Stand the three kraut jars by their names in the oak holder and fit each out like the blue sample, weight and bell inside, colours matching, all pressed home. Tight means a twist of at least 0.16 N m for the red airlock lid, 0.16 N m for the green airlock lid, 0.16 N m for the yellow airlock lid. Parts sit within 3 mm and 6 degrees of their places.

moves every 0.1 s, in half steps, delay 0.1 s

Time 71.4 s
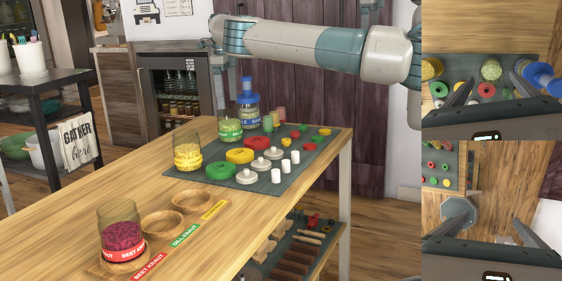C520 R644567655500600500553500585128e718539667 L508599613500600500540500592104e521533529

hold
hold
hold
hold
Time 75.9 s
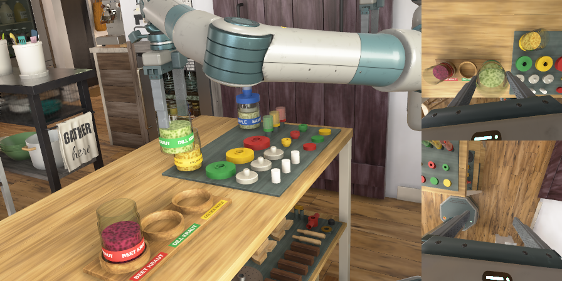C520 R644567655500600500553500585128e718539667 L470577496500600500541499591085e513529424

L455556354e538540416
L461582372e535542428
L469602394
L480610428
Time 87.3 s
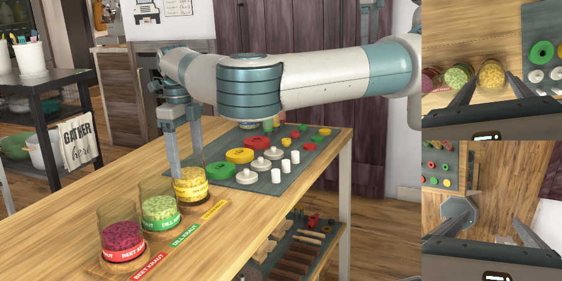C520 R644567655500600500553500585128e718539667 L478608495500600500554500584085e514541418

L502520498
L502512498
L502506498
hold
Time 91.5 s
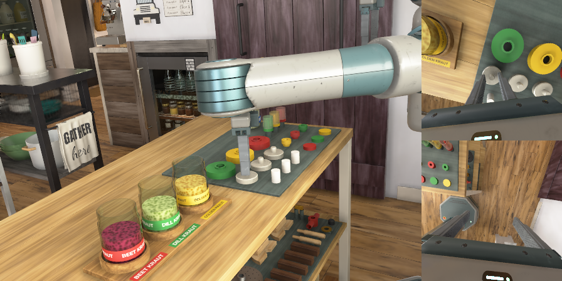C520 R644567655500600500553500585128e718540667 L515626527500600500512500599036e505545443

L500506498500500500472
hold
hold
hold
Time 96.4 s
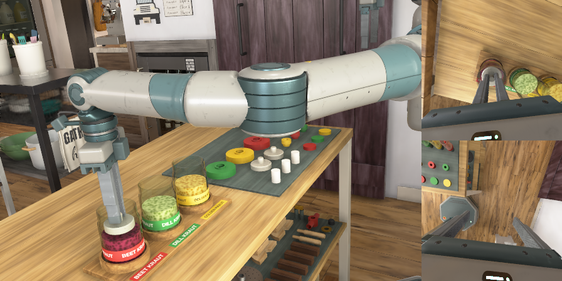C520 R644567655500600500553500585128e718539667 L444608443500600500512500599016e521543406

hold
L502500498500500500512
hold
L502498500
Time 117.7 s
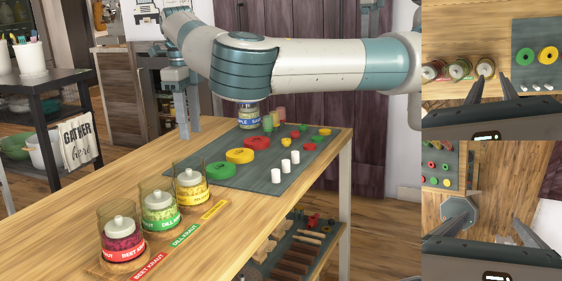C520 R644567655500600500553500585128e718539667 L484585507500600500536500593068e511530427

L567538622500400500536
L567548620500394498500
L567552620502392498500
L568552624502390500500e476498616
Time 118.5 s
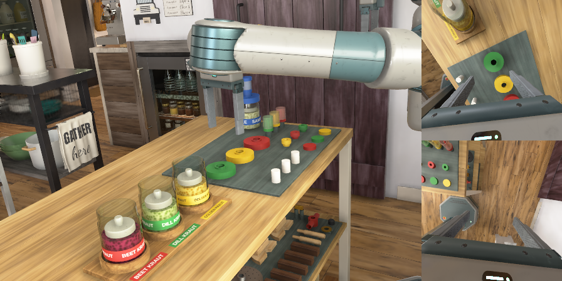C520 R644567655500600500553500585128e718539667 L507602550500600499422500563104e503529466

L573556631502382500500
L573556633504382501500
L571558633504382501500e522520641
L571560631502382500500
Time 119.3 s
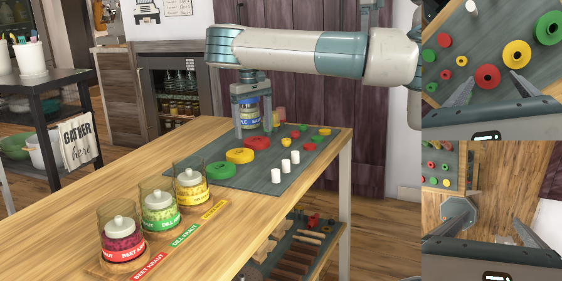C520 R644567655500600500553500585128e718539667 L528622591500600499416500446104e510536510

hold
hold
hold
hold
L503520496
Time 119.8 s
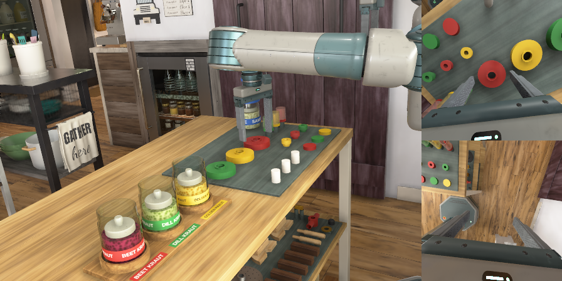C520 R644567655500600500553500585128e718539667 L529623592500600500419500441104e511537511

L503540496
L503544496
L501534496
L500516498
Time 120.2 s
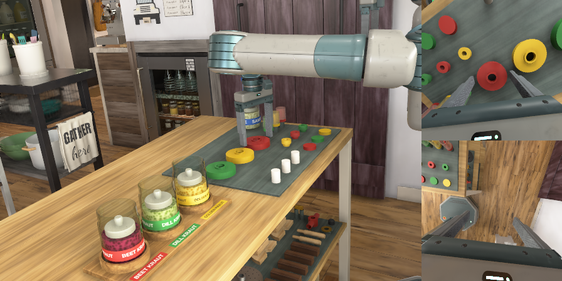C520 R644567655500600500553500585128e718539667 L529629592500600499419500442104e511541512

L501508496502500500473
hold
hold
hold
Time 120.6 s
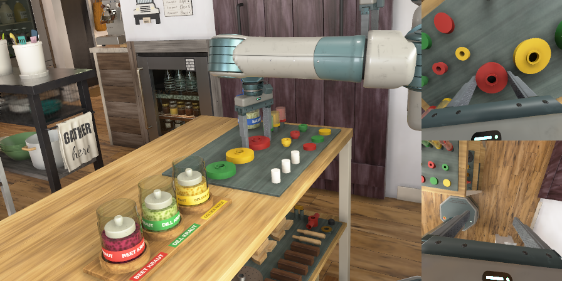C520 R644567655500600500553500585128e718539667 L529631592500600500419500442087e510542512

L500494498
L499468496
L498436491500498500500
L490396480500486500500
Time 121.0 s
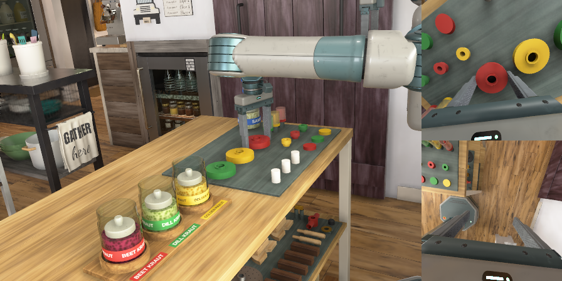C520 R644567655500600500553500585128e718539667 L529627592500600500419500441087e510539511

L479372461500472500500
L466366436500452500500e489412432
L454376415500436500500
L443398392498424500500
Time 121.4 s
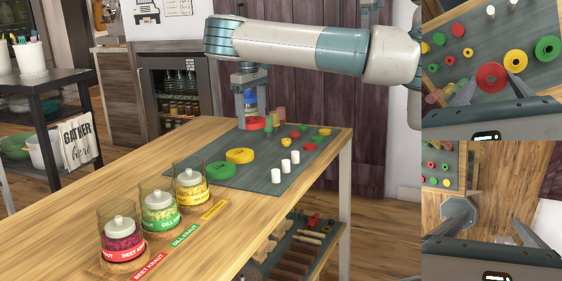C520 R644567655500600500553500585128e718539667 L524606583499600501435500424088e508526500

L435420378498420500500
L427442367498418500500
L424460362500418500500
L423474360500420500500
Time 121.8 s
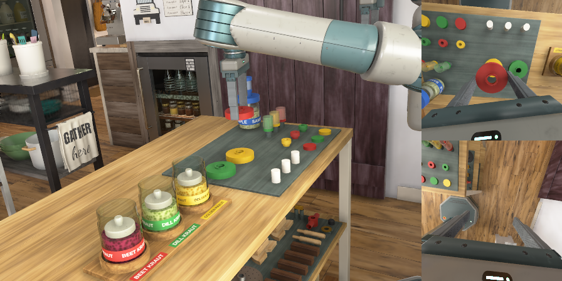C520 R644567655500600500553500585128e718539667 L512594562499600501478500403087e506518477

L423486358498420500500e501494365
L421492357498420500500e507502369
L421496357498418500500e513506370
L421496357500418500500e518512375
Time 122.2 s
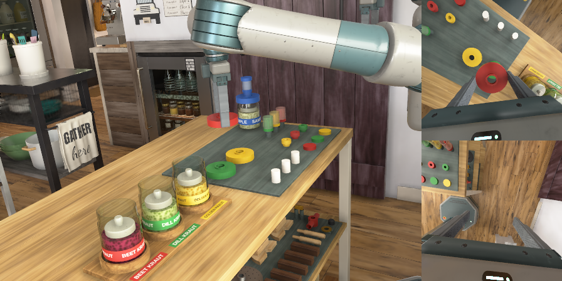C520 R644567655500600500553500585128e718539667 L499592538500600500525500403087e507518454

L421496357500420500500e523514380
L422498355500420500500e527516387
L422496355498420500500e530518396
L421498357498420500500e532518404
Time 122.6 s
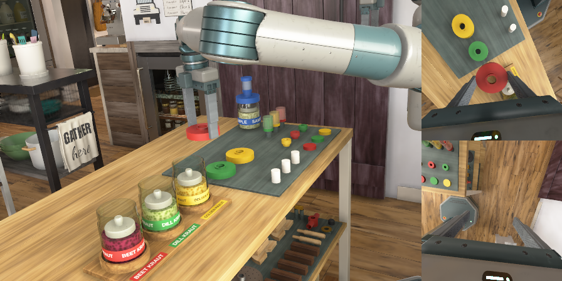C520 R644567655500600500553500585128e718539667 L485592514500600501567500426087e511521433

L421496357498420502500
L421498357498420502500
L421496357500418502500
L421498357500418500500
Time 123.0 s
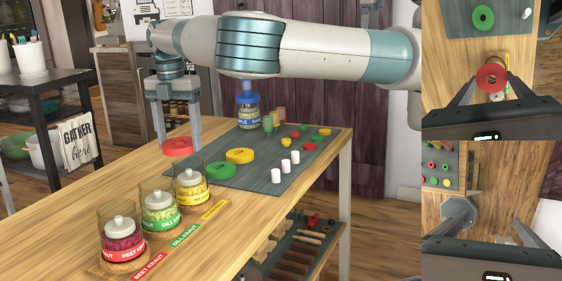C520 R644567655500600500553500585128e718539667 L472592490500600500594500465087e517525418

L421498357500420500500e527516448
L421500357498420500500
L423502358498420502500
L423508360498420502500
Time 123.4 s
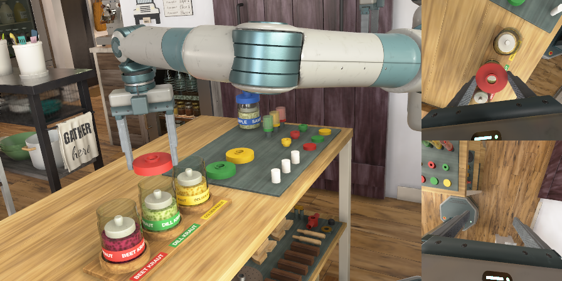C520 R644567655500600500553500585128e718539667 L458592466501600501599499512087e521528409

L426514364498422502500
L436524385498432502500
L451528410498446502500
L470524447498468502500
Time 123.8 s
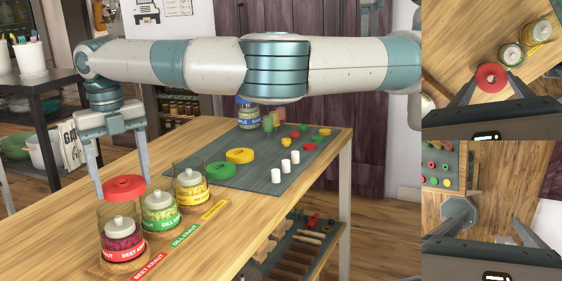C520 R644567655500600500553500585128e718539667 L447596446501600501586499551087e522531407

hold
hold
hold
hold
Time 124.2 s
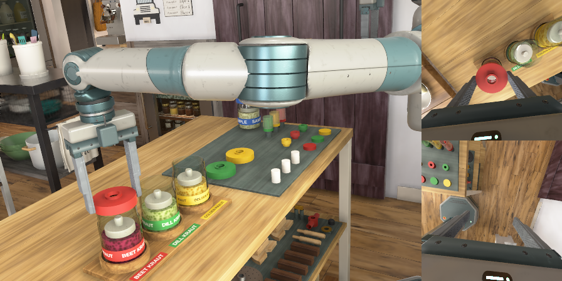C520 R644567655500600500553500585128e718539667 L445598443500600500583500556087e522532407

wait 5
L502502502
L502508502
L504514503
L504518501
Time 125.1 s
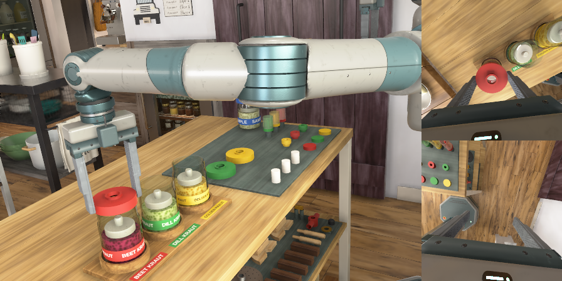C520 R644567655500600500553500585128e718539667 L445599443500600500583500556087e522533408

L502518498e502498500
L502520498502504500500
L502520498502524500500
L502520498502550498500
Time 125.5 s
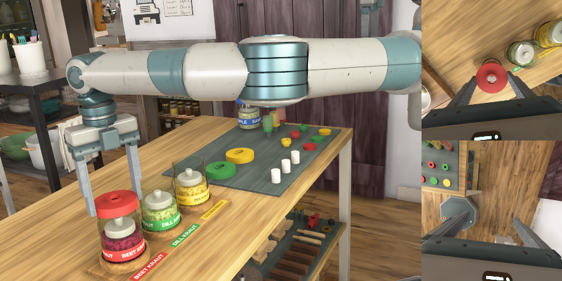C520 R644567655500600500553500585128e718539667 L445600444499600499583502555088e522532407

L502514498502586498500
L503506496498614498500
L502504498498632500500
L502504498498638502500
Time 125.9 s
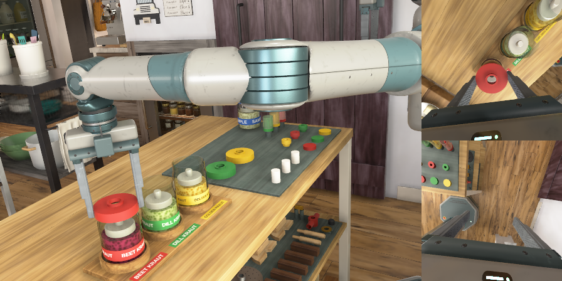C520 R644567655500600500553500585128e718539667 L445602443500600501600500508087e522534407

L502504498498640502500e497498504
L502504500498642502500
L502504500498642502500
L502504500500642502500
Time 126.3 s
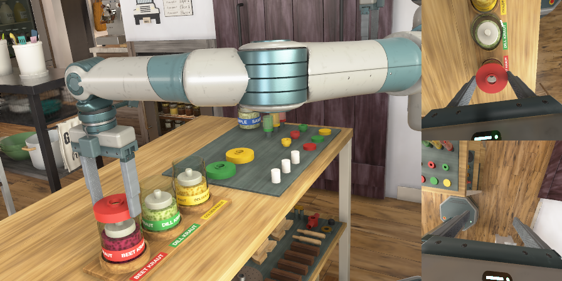C520 R644567655500600500553500585128e718539667 L445602443501600500574500433087e522534407

L502504500500642502500
L502504500500642502500
L502504500502642502500e498502500
L502504500502642502500
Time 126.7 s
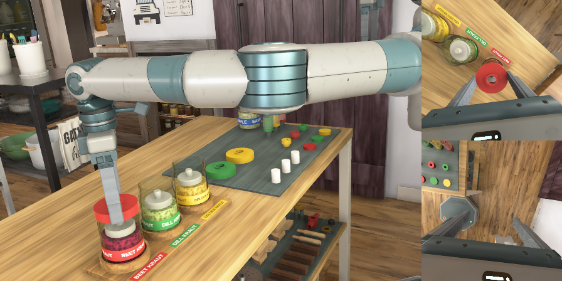C520 R644567655500600500553500585128e718539667 L445602443501600500501500400087e522535407

L502504500502642500500
L502504500502642500500
L502504500502642500500
L502504502502642500500e500502500
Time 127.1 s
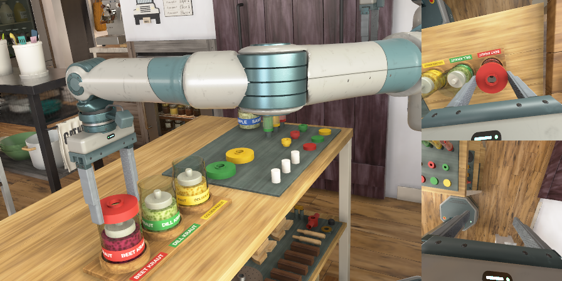C520 R644567655500600500553500585128e718539667 L445603443500600499427500431087e522535407

L502504502502642500500
L502504502502642500500
L504504503502644500500
L504504501502644498500e500504500
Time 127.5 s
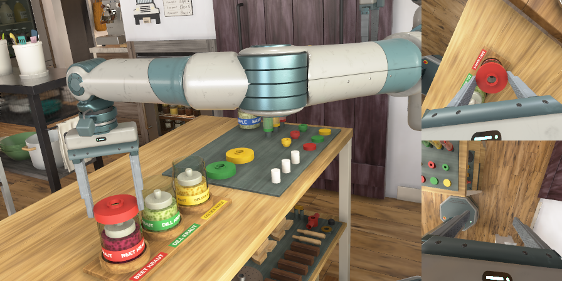C520 R644567655500600500553500585128e718539667 L445603443500600499400500507087e522536407

L504504501500642498500
L504504501500642498500
L504504501500642498500
L504502501500642498500e497496505
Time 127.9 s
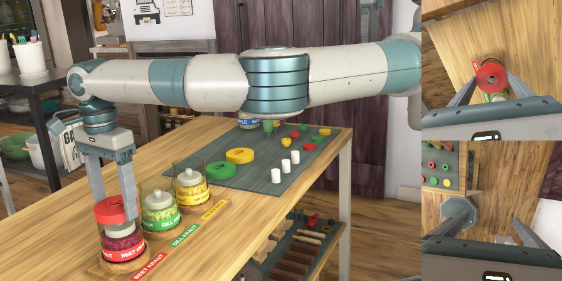C520 R644567655500600500553500585128e718539667 L445603443499600500438500578087e522536406

L504502501500640498500
L504500501500616498500
L504498501498584498511
L504496501498550498500
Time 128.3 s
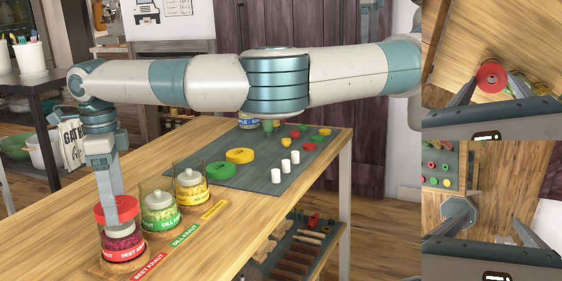C520 R644567655500600500553500585128e718539667 L445603443499600500508500600087e522536406

hold
hold
L502498498500500500500
L502498498500482500500
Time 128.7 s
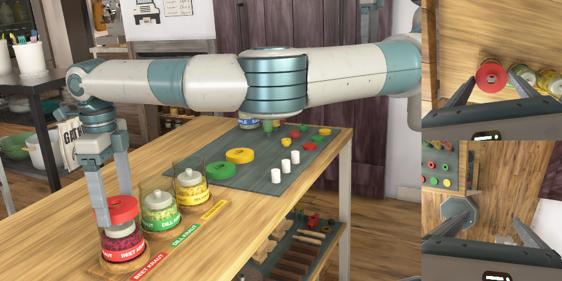C520 R644567655500600500553500585128e718539667 L445603443500600500523500597098e522536407

L502498500500460500500
L502498500500426500500
L502498500500396502500
L502498498500376502500e500498500
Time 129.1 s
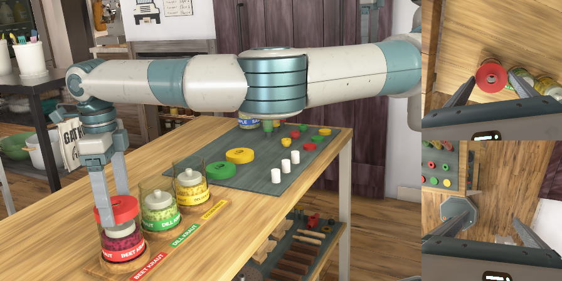C520 R644567655500600500553500585128e718539667 L445603443500600500495500600098e522536407

L502496498502368502500
L502496498502366500500
L502498500502366500500e497496504
L502498500500366500500
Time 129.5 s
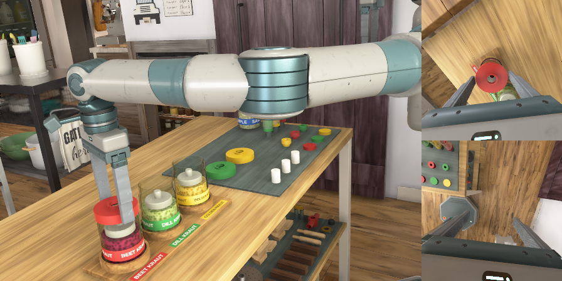C520 R644567655500600500553500585128e718539667 L445603443500600500428500569098e522536407

L502498500500366500500
L502498500500364500500
L502498498500364500500e499494504
L502498498500364500500
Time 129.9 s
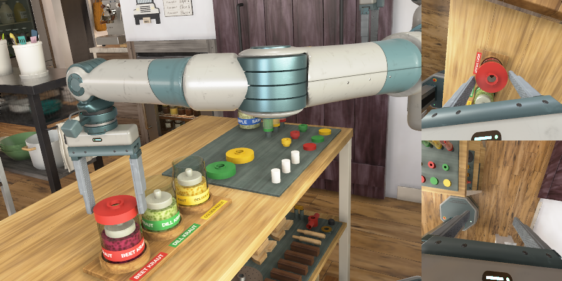C520 R644567655500600500553500585128e718539667 L445603443500600500400500497098e522536407

L502496500500368500500
L502498500500390500500
L502498500500420502479
L502498500500454502500
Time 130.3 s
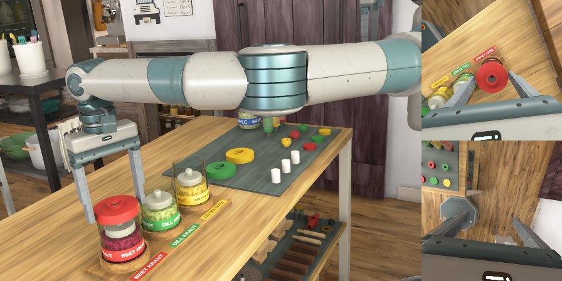C520 R644567655500600500553500585128e718539667 L445603443500600500427500432093e522535407

hold
L502498500
hold
hold
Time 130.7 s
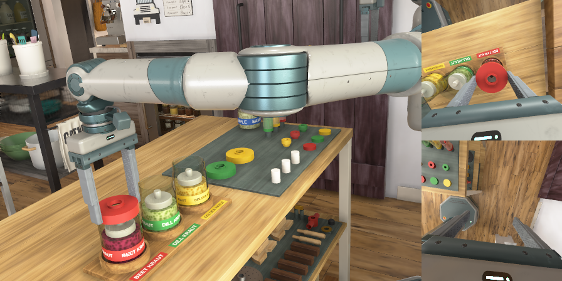C520 R644567655500600500553500585128e718539667 L445603443500600500437500422087e522535407

L502504498500524500500
L500508498500552500500
L500508498500588500500e500502502
L502508498500616500500e500498502
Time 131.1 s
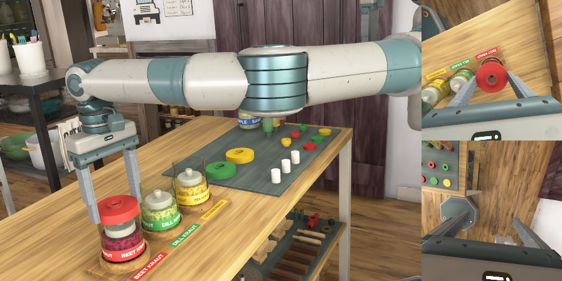C520 R644567655500600500553500585128e718539667 L445603443500600500420500440087e522535407

L502508498500634502500
L502508498500642502500
L500508498500644500500
L500508498500646500500
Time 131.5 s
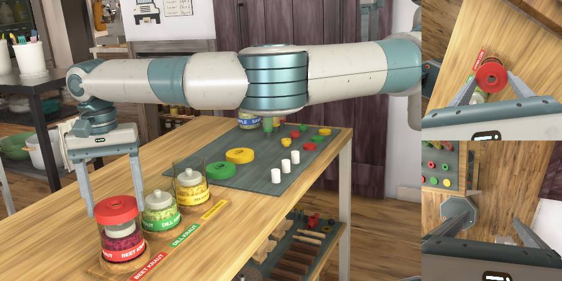C520 R644567655500600500553500585128e718539667 L445603443500600500401500515087e522536407

L500508498500646500500e500506500
L500508498502646500500e500502500
L500508498502644500500
L500508498500640500500
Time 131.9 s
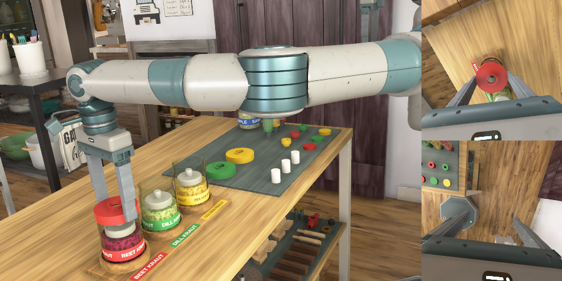C520 R644567655500600500553500585128e718539667 L445603443500600500445500584087e522536407

L500508498500612500500
L500508498500580500500
L500508498500544500500
hold
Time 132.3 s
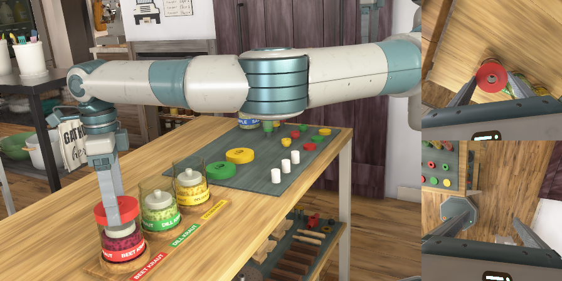C520 R644567655500600500553500585128e718539667 L445603443500600500495500600087e522537407

hold
hold
hold
L500510498502512500500
L500512498502522500500
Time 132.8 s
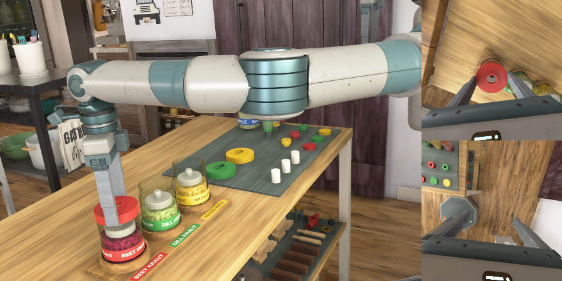C520 R644567655500600500553500585128e718539667 L445603443500600500498500600087e522537407

L500512498500526500500
L500512498500522500500
L500512498500516500500
hold
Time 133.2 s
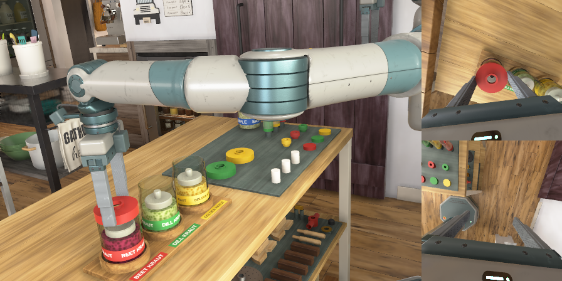C520 R644567655500600500553500585128e718539667 L445603443500600500510500600087e522537407

hold
hold
L500504498
L500498498502502500512
L500496498
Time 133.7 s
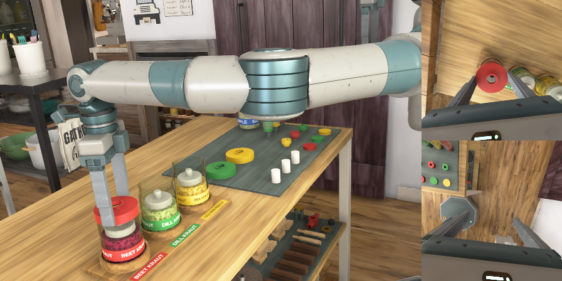C520 R644567655500600500553500585128e718539667 L445603443500600500512501599087e522537407

hold
hold
L504490499
L504466503e496480507
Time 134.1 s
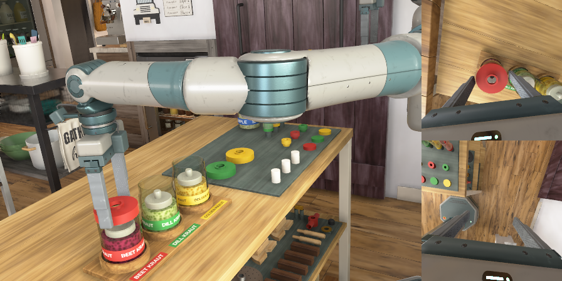C520 R644567655500600500553500585128e718539667 L444603443500600500513500599099e522537406

L507434507500498500500
L515396526500488500500
L529376547498474500504
L545386581498456500500
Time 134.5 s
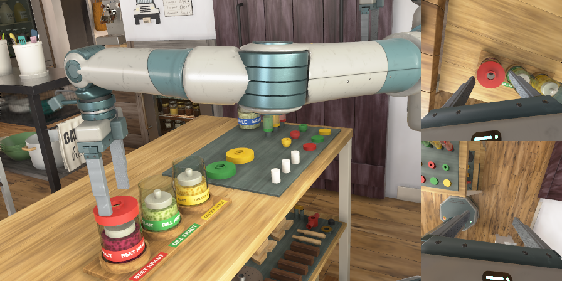C520 R644567655500600500553500585128e718539667 L446592445500600501509499600099e522531407

L559414608500442500500
L571456631500432500500
L577490640500428498500e483478535
L579520643502426498500e480482539
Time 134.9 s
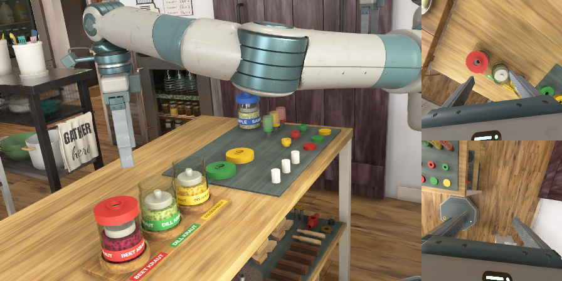C520 R644567655500600500553500585128e718539667 L455578464499600499476500597103e520527412

L579538641502426498500e477486544
L579550641502426498500e473492550
L579556641502426498500e466494565
L578560639502426498500e465494572
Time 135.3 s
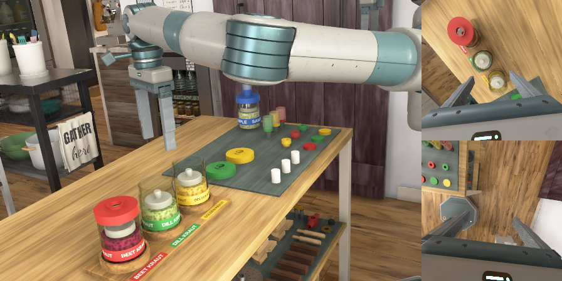C520 R644567655500600500553500585128e718539667 L468584488499600499437500578103e516524420

L578562639502428498500e465492581
L576564638502428498500
L576566636502426498500
L575572634502426498500
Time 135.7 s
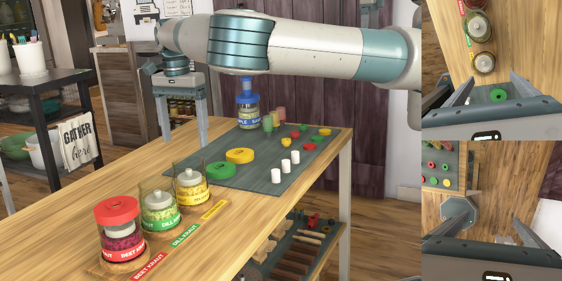C520 R644567655500600500553500585128e718539667 L480595511499600499410500544103e510523434

L571578629502426500500
L569590622502426500500e470518614
L563598611504428501500e475524611
L548600583504438501500
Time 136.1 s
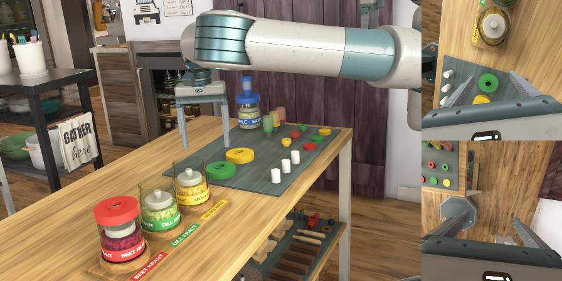C520 R644567655500600500553500585128e718539667 L492609533500600499400500502103e505525454

L531590555502452500500
L517562526502470500500
hold
hold
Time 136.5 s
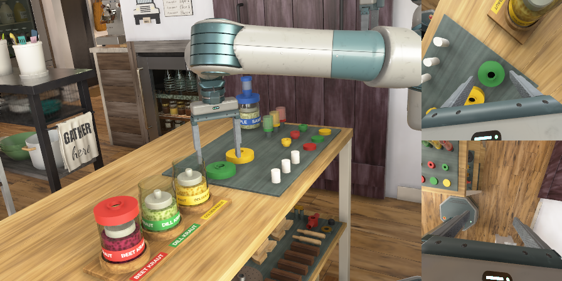C520 R644567655500600500553500585128e718539667 L497623543500600499403499476103e503530462

hold
hold
hold
hold
hold
